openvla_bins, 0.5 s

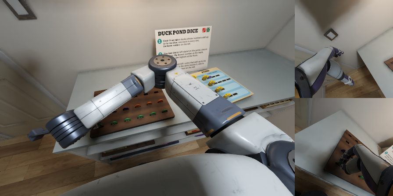R -235 121 458, -1 63 78, -26 -75 61, 1, tips 15 36 124, 24 53 125, 6 53 125, -9 40 59, -21 39 54. L -508 -243 284, 0 63 78, 25 75 -61, 96, tips 15 12 123, 21 -106 124, 4 -106 125, -13 -107 122, -28 -104 102. Base. Head -15 51. Camera 1287, 0 -63 -78

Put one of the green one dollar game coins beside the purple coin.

185 80 117 128 128 126 1 128 128 128 128 128 128 128 128 128 127 128 127 128 129 127 128 128 128 128 128 128 255 128 128 128 128 128 128 128 128 128 128 128 128 128 128 128 128 128 128 128 128
